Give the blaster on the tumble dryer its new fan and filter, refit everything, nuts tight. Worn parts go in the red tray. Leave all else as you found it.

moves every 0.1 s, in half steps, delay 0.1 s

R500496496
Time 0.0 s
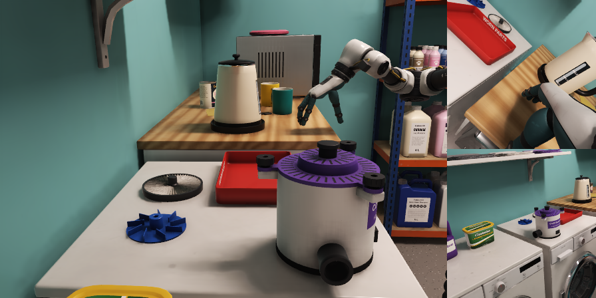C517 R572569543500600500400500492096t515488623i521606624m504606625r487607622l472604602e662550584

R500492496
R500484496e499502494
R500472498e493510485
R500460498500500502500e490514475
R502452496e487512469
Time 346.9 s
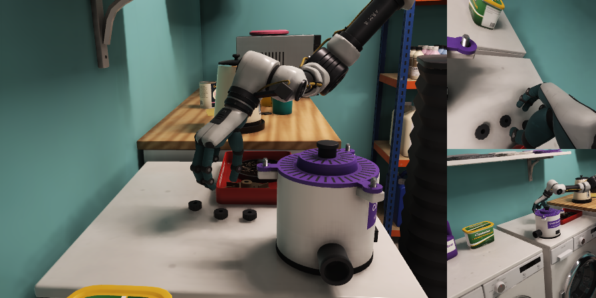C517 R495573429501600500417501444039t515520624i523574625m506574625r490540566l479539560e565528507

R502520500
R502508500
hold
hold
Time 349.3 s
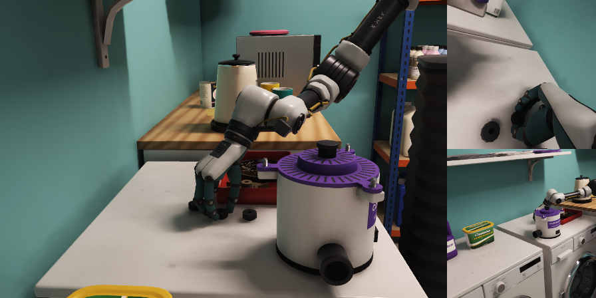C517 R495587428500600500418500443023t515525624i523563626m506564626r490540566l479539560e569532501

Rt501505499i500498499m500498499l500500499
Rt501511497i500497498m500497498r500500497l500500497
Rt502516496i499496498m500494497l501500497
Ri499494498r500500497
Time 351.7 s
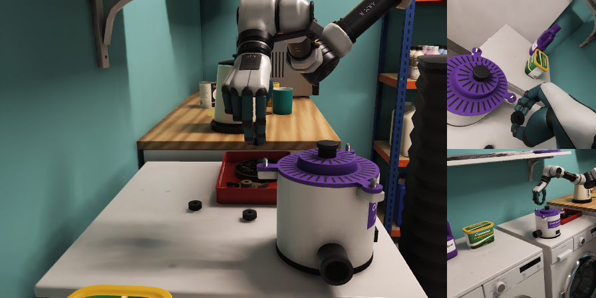C517 R513543410500600500482500402021t515527624i524563625m506563625r490542556l478541551e556519499

R538470466500456498500
R540470466500456498500
R540472466500458500500
R540472464498458500500
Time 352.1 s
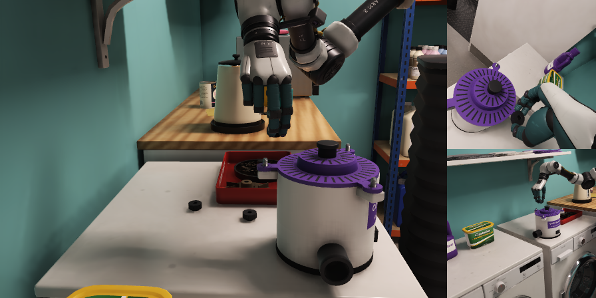C517 R520538404500600500510500401021t515527624i524563625m506563625r490542556l478541551e557518489

R540474464500458500500
R542476462500458500500
R544478460500458500500
R549478457500458500500
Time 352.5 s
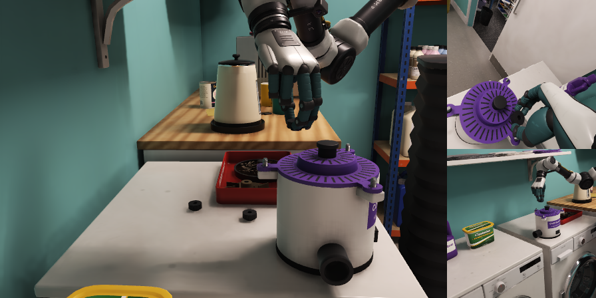C517 R528534396500600500538500407021t515527624i524563625m506563625r490542556l478541551e560516476

R556476445500460500500
R569476432500468500500
R574480425500478500500
R574488425
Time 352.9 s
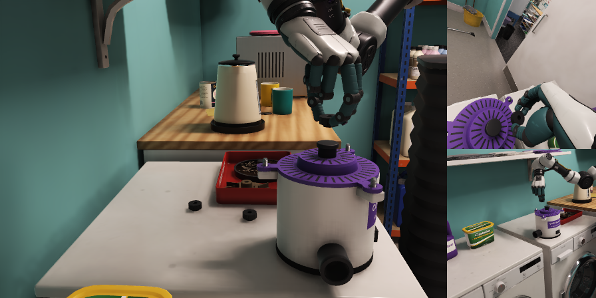C517 R539531384501600500557500418021t515527624i524563625m506563625r490542556l478541551e568513459

R559500435
R539516456
R520526478
R509530493
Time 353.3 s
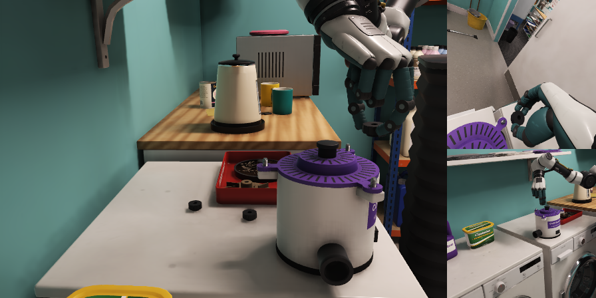C517 R547534374501600500558500419021t515527624i524563625m506563625r490542556l478541551e575511451

R504522500
R502510502
hold
R504498500
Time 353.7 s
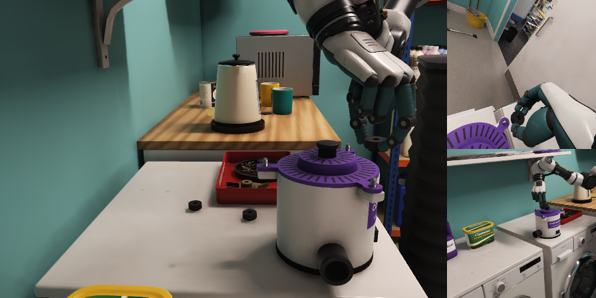C517 R547537373501600500558500419021t515527624i524563625m506563625r490542556l478541551e576513451

hold
hold
R504500502
R504504502500498502500
R504508502
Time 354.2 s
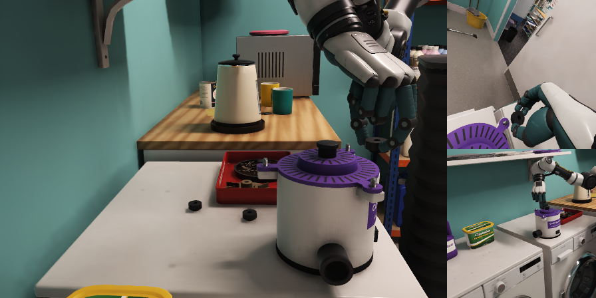C517 R548537373501600500558500419021t515527624i524563625m506563625r490542556l478541551e576513451

R504508500
R504508502
R504508502
R504508502
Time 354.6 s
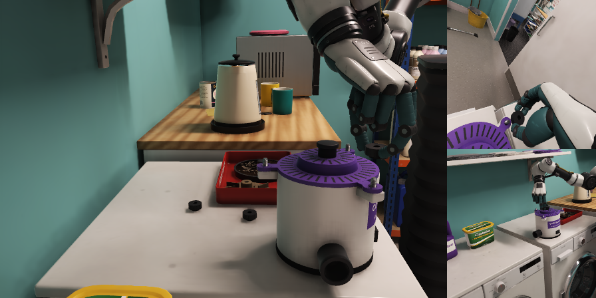C517 R548540373500600500559500419021t515527624i524563625m506563625r490542556l478541551e576514452

R504508500
R504508500
R504508500
R504508502
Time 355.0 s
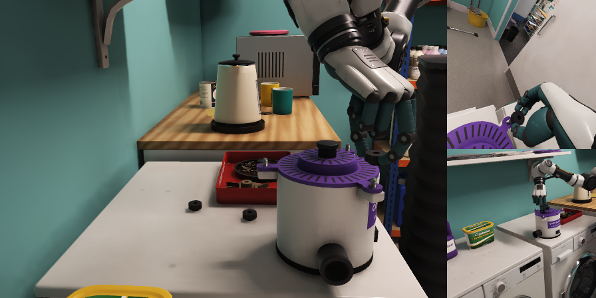C517 R548542373500600500559500419021t515527624i524563625m506563625r490542556l478541551e577514452

R504508502
R502508502
R502508500
R502510502
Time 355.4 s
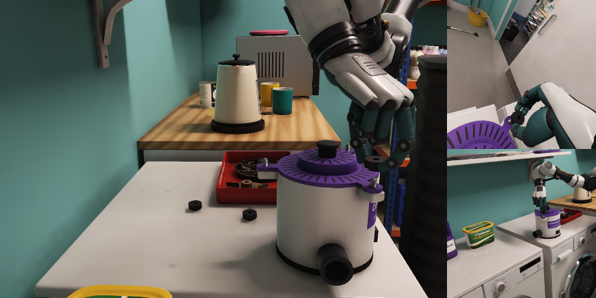C517 R548544373500600500559500419021t515527624i524563625m506563625r490542556l478541551e577515452

R504510502
R504508502
R504506500
R504506500
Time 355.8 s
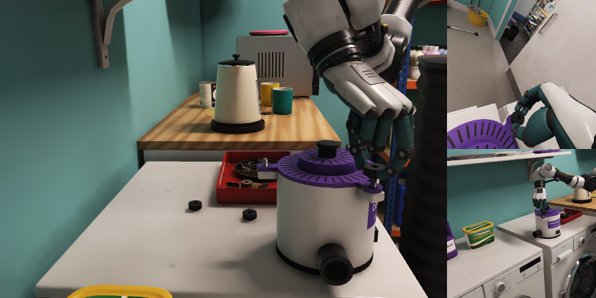C517 R548547374500600500559500419021t515527624i524563625m506563625r490542556l478541551e577516453

R504508500
R502508502
R502508502
hold
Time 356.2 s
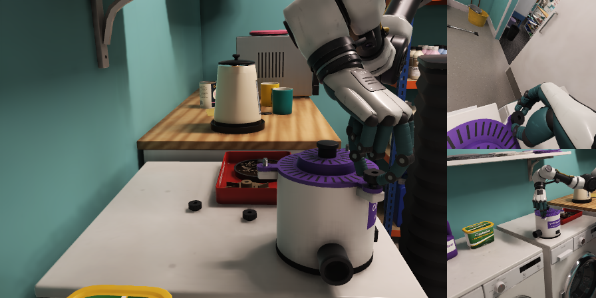C517 R548549373500600500559500419021t515527624i524563625m506563625r490542556l478541551e578516453

R504496502
hold
hold
hold
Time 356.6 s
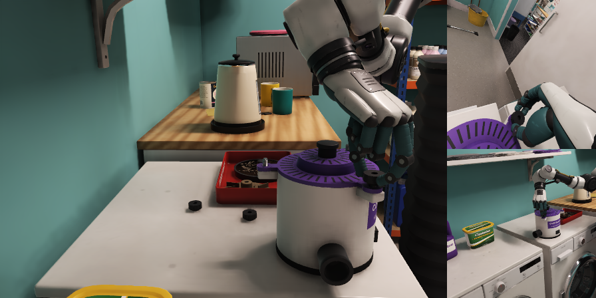C517 R548549373500600500559500419021t515527624i524563625m506563625r490542556l478541551e578516453

hold
hold
R502496502500512500500
R502496502500522498500
R502496502500530500500
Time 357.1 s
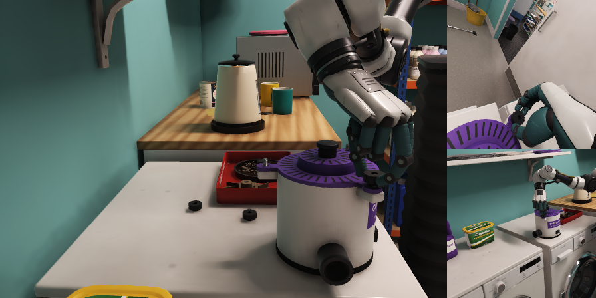C517 R548549373500600500554500416021t515527624i524563625m506563625r490542556l478541551e578518454

R502496502500536500500
R504498502500564500500
R504498502500594500500
R504498502500614500500
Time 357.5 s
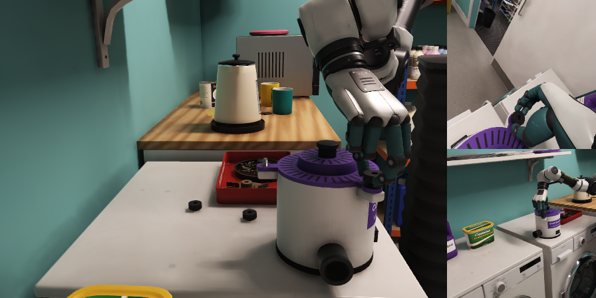C517 R548549373501600500517500401021t515527624i524563625m506563625r490542556l478541551e583525459

R504498502500618500500
R504498502502620500500
R504498502502622500500
R504498502502620502500
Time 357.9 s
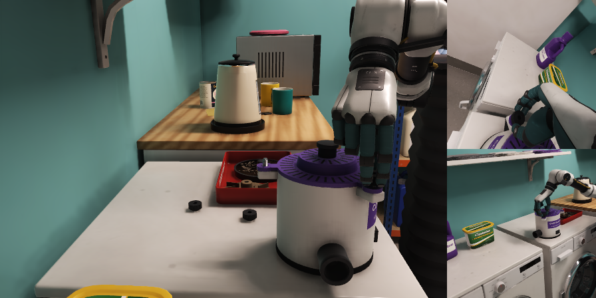C517 R548549374501600499442500418021t514527624i524563625m506564625r490542556l478541551e599531456

R504498502502620502500
R504498502502620500500
R504498500502622500500
R504498500502618500500
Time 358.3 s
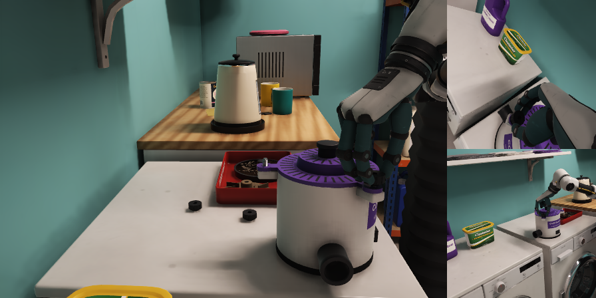C517 R548549374501600499401501484021t515527624i524563625m506563625r490542556l478541551e607524446

R504498500504612500500
R504498500502596500500
R504498500502576500500t502511497i498494498m500493497r500501500
R504498502500548498500t501504499i499498499m500497499
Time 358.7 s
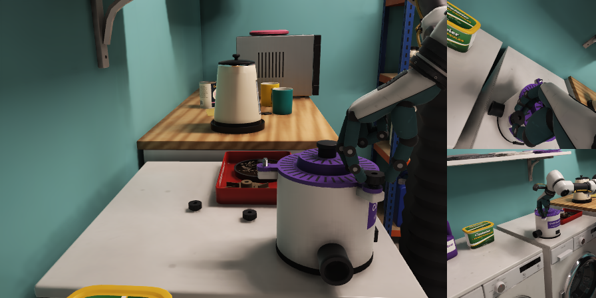C517 R548549374500600499411500547021t514527624i524563625m507564625r490543556l478541551e604509435

Rt500499500i500501500m500501500r500499500
R504498500500482498500t500497500i501503500m500503500r500499500
R506498501502446500500t500496500i501505500m500505500
R506498503500416500500t501493500i500509500m500509500r500500503l500499501
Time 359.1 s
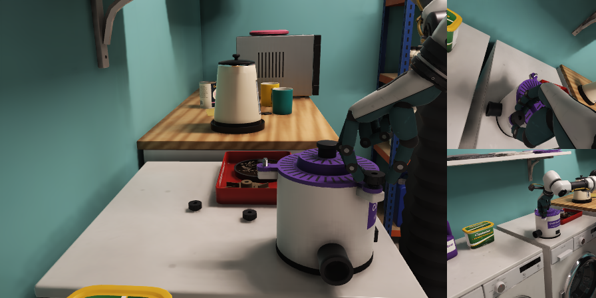C517 R548549373501600500409501542027t514524624i524566625m507567625r490542556l478541551e605510435

R504494502500398500500t501496501r500499504l501498505
R502496504498386502500m500504500r500499507l500499504
R500496502498380502500
R502496502500378502500m500499500r500499505l500500502
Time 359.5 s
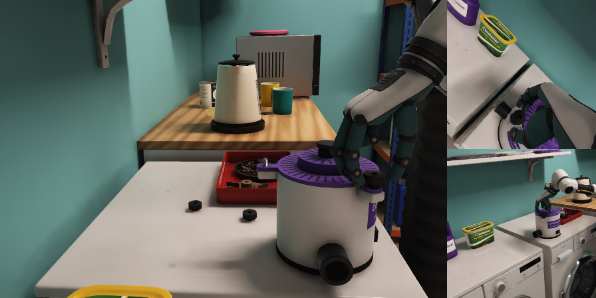C517 R548549374501600500404501472039t515520625i524573625m507574626r490541563l478540555e607526448

R500494500500374502500r500500502
R502496500498374502500r500500502
R502496500498374500500l501500502
R504496500500376500500
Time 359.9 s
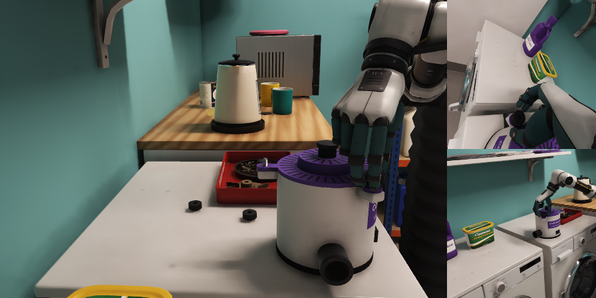C517 R548549374500600500456500410038t515520625i524573625m507573625r490540566l478540557e597531458

R504494500500374500500
R504494500500374498500t500506500i500496501m500495500l500499501
R502494502500374498500
R502494502498382498500t500506500i500495500m500494500
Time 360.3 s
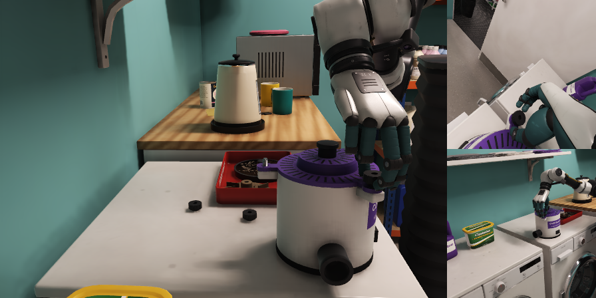C517 R548549373499600501536501407031t515524625i524571626m507569626r490540566l478539559e581522457

R502494502498396498500t500506500i500492500m500494500
R504494502500426498500t500501500m500494500
R504494502500460500500i500493500m500494500
R504494502t500505499i499497499m500498499
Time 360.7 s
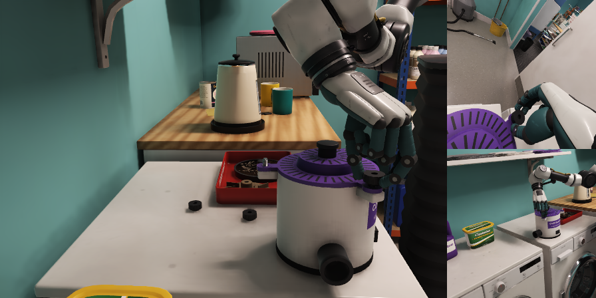C517 R548549373500600500578500437023t515525625i524564626m507563626r490540566l478539559e576508447

R502494504500498500500t500513497i499496498m500498498r500500498l501501499
R502494504t501518495i499494498m499496497r500500497l501501497
Rt501517495i499493498m499494497r500500497
Ri499491497m500492497r500500497l501500498
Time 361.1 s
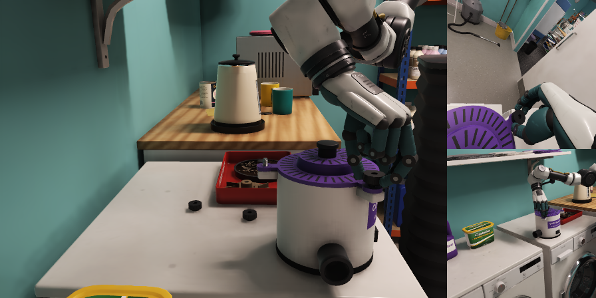C517 R548549374501600500579500438021t515529624i524565626m506564625r490540563l479540557e576508447

Ri498491497m500492497r500500497l500500498
R506492501r500500497l500500498
R508492503r500500497l500500498
hold
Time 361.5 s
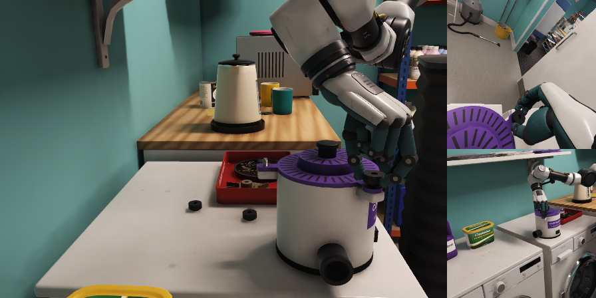C517 R548549374500600500578500438021t515528624i524564625m506564625r490540560l479540554e576508448

R506492503i499492498r500501497l500501498
hold
hold
R506492503500530500500r500501499l500501499
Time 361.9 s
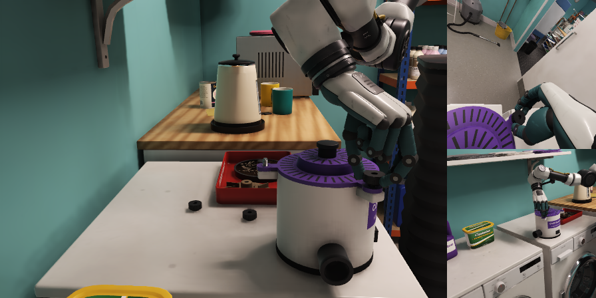C517 R548549374500600500578500438021t515528625i524564626m506564625r490541557l478541552e576508448

R506492503500564500500
R506492503500598500500
R504492502500614500500r499501499
R504492500500624500500
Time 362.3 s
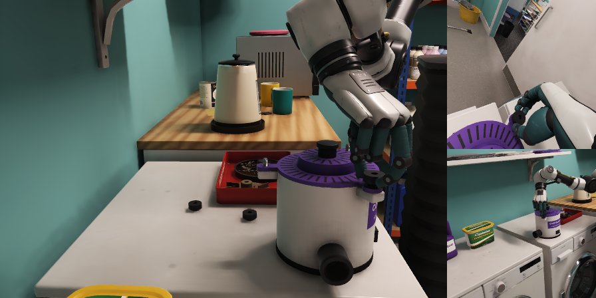C517 R548549374501600501536500407020t513528624i524563626m506564625r490542557l478542551e581522457

R504492500500628500500
R504494500500628502500
R504494502500630502500
R504492502500628502500
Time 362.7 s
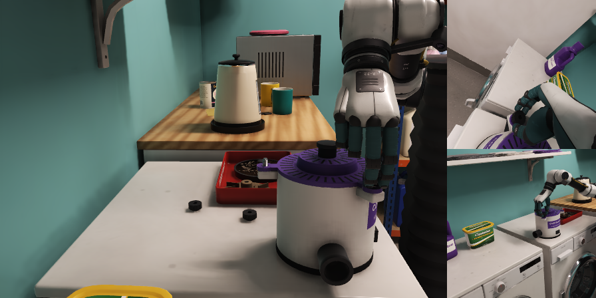C517 R548549374501600500454501411020t513529624i524564626m506565625r489542556l478542551e597531458

R504494502502626500500
R504492502502626500500
R504494502502628502500t504515496
R504494502502626502500
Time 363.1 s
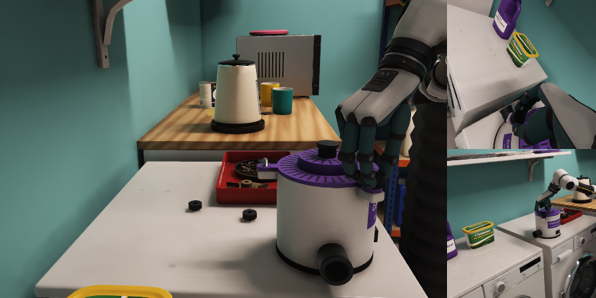C517 R548549374502600500404502473020t514529624i524564626m506565625r489542556l478542551e607526448

R504492502502622502500
R504492500502610500500
R504492502502596500500t502512497i499493498m500493498
R504492502502564500500t501504499i499497499m500497499
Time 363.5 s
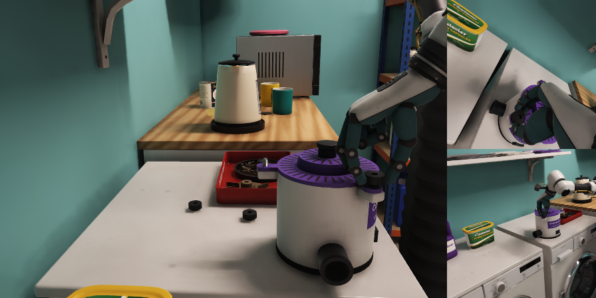C517 R548549374501600500410501544021t515529624i524564626m506565626r489542556l478542551e605510435

R504492502500528502500t500499500i500501500m500501500
R504492502500480502500t500497500i500503500m500503500
R504494502500444500500t500495500i500505500m500505500
R504496504500412500500t500492500i499509499m500508499r500499504l500499503
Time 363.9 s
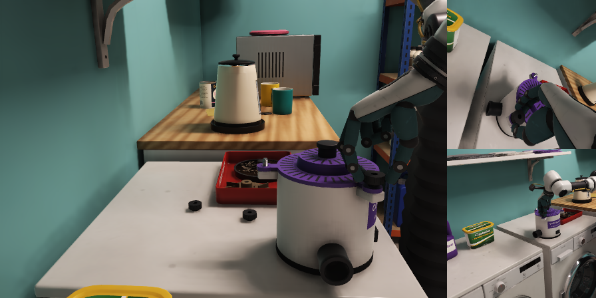C517 R548549373501600500409501541028t515526624i524568626m506568626r489542556l478542551e605511436

R502498502500394500500t500494500i499506500m500506500
R502498504500382502500t500497500i500503500m500502500r501497504
R502498502500376502500r500499505l501498503
R502496502500374502500i500499500l501498503
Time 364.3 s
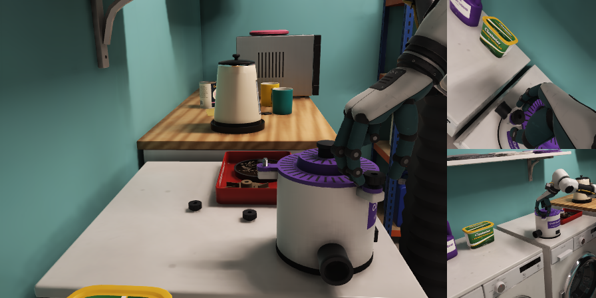C517 R548549374501600500405501469039t514520624i524574626m506573626r490540562l478540555e608526448

R502496502498374500500r500501503l501499503
R502496500498374500500r500500502
R502496500498374500500r500500502l500500502
R504496500500374500500
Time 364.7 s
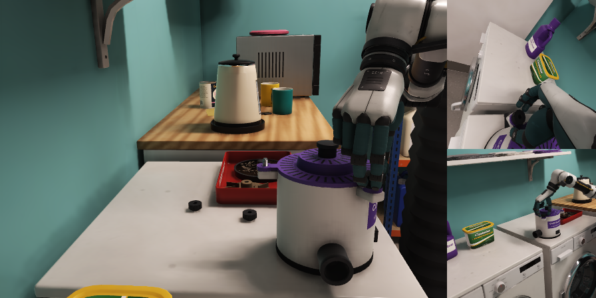C517 R548549374500600500459500409038t514520625i524573626m506573626r490540565l479539558e596531458

R504496502500374500500t501503500i500496500m500497500
R504494502500372500500t501506500i500494500m500494500
R502494502498374498500i500494500
R502494500498384498500t500505500i500493500m500494500
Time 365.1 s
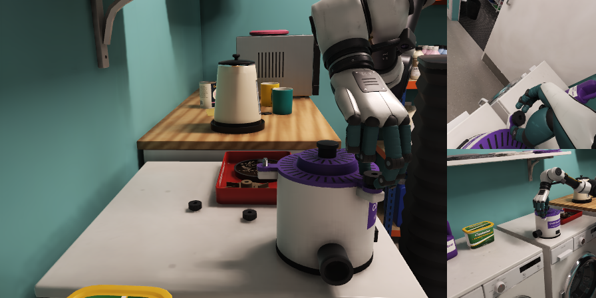C517 R548549374499600500540501409028t515525625i524568626m506568626r490540566l478539559e580522457

R502496500500402498500t500504500i500493500m500494500
R504494502500434498500t500502500i500493500m500494500
R506494503500468498500i500497499m500499499
R504494504500490500500t499508498i499496498m500498498r500500499
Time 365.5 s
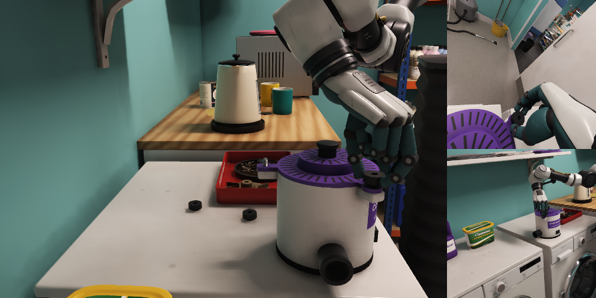C517 R548549373501600500578499438023t516525625i524562626m506563626r490540566l478539559e576508448

Rt500515496i499495498m500496498r500500497l501501498
Rt500517495i499493498m500494498
Rt501515496r500500497l501501497
Rt501515496i499491497m500492497r500500497
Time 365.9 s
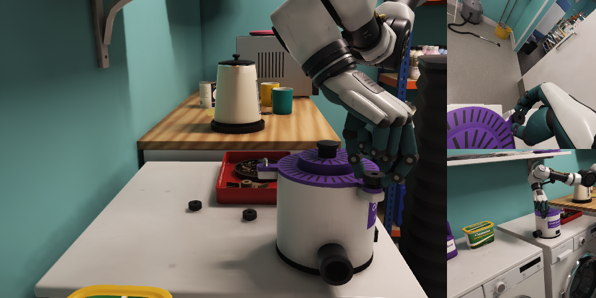C517 R548549374500600500579500438021t516528624i524563626m506564625r490540563l479540557e576508448

R504494500500522500500l500500498
R504496502500554500500r500500497l500500498
R504496502500588500500
R504496502500608500500i498493498r500501497l500501498
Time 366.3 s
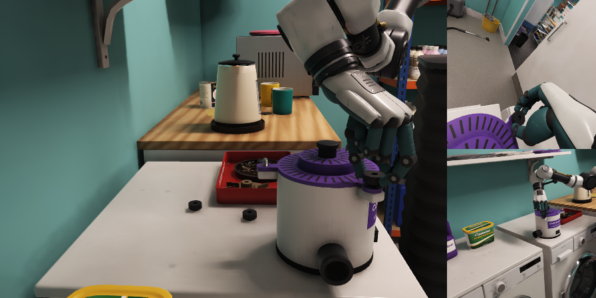C517 R548549374500600500556500417020t515528624i525562625m507564625r490540560l479540554e578517454

R504496502500620500500
R504496502500624500500t503515496m499492497r500501498l500501498
R504496502502626500500
R504496502502626500500
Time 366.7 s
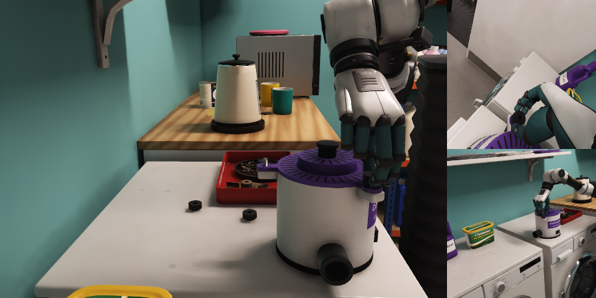C517 R548549374501600500480500402020t514528624i524562626m506565626r490541557l478541552e591530459

R504496502502626500500t504514496i498492497r500501499l500501499
R504496502502628502500
R504496502504626502500
R504496502504628500500
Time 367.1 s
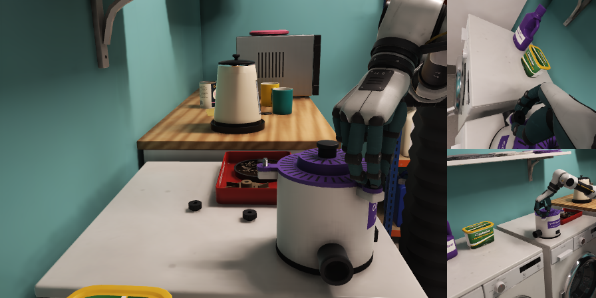C517 R548549374501600499414500449020t516529624i524563626m506565626r490542557l478542551e606529452

R504496502504624500500
R504496502504622500500
R506496503504614500500
R506496503502600500500t500513497r500501499
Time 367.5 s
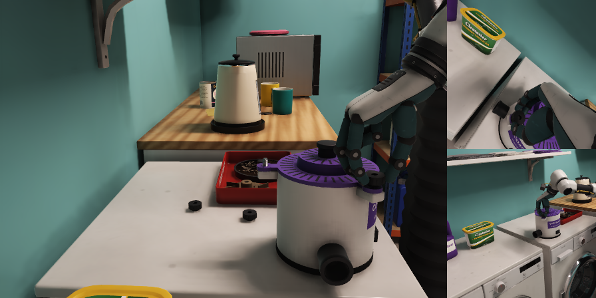C517 R548549373501600499403501526020t517529624i524563625m506564625r490542556l478542551e606515439

R506494503502570500500t500506499i499495499m500496499
R506494505502536500500t500499500i500501500m500501500r500499500
R506496503502494498500t501498500i500503500m500502500r500499501
R506496503500454498500t501496500i500504500m500504500
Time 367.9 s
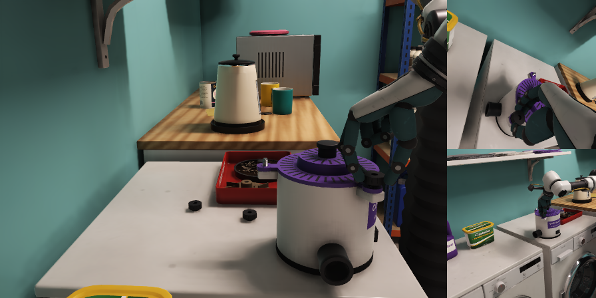C517 R548549373500600500415500552024t516527625i524565626m506566626r490542556l478542551e604506433

R506496503500420500500t500492500i500509500m500508500r500499502l500499502
R504496504500398500500t499495500m500508500l500499503
R502498502500386502500i500504500m500504500r500499506l501498505
R500496502498378502500r500499504l500499503
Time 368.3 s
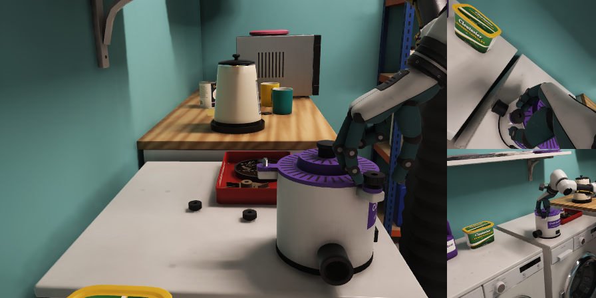C517 R548549374501600500400501494038t516521625i524574626m506574626r490541560l478541554e608522444

R502496502498376502500t499500500l501498503
R502494502500374500500r500500502l501499503
R502496500500374500500
R502496500498374500500r500500502
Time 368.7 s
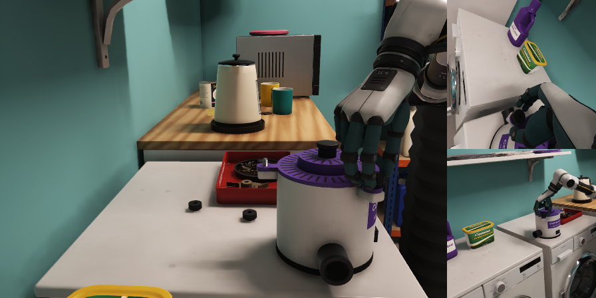C517 R548549374501600501437501423038t515521625i524573626m506574626r491540563l479539558e601530455

R502496500498374500500r500500502l500500501
R504496502498374500500l500500501
R502494500500374500500t500505500i500494500m500494500r500500502
R504496502500374498500
